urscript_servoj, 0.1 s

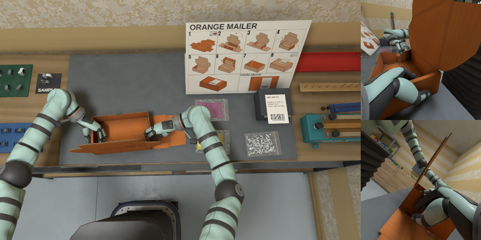R joints 43 32 -30 65 144 -96 -51, 471 -104 836, -22 52 -82, -3 84 54, 12, tips 13 27 104, 18 51 105, 4 51 105. L joints 62 24 -45 41 150 -127 -8, 454 113 833, -71 3 -71, 2 100 2, 3, tips 18 -33 103, 18 -48 105, 3 -49 102. Torso joints 247. Base. Camera 256 -208 1808, 28 0 -96, -2 -100 0
servoj([0.7421, 0.5596, -0.5277, 1.1414, 2.5130, -1.6724, -0.8916]) # right
rq_move(218) # right
set_thumb([0.013, 0.027, 0.104]) # right
set_index([0.018, 0.051, 0.105]) # right
set_middle([0.004, 0.051, 0.105]) # right
servoj([1.0740, 0.4131, -0.7797, 0.7131, 2.6166, -2.2180, -0.1376]) # left
rq_move(244) # left
set_thumb([0.018, -0.033, 0.103]) # left
set_index([0.018, -0.048, 0.105]) # left
set_middle([0.003, -0.049, 0.102]) # left
set_torso([0.247])
set_base([0.000, 0.000, 0.0000])

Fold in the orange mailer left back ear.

servoj([0.8070, 0.5292, -0.5966, 1.1146, 2.5120, -1.7125, -0.8090]) # right
rq_move(215) # right
set_middle([0.003, 0.052, 0.105]) # right
servoj([1.0919, 0.3749, -0.7966, 0.6028, 2.6719, -2.2811, -0.1264]) # left
rq_move(255) # left
set_thumb([0.018, -0.061, 0.088]) # left
set_index([0.016, -0.028, 0.095]) # left
set_middle([0.004, -0.046, 0.101]) # left
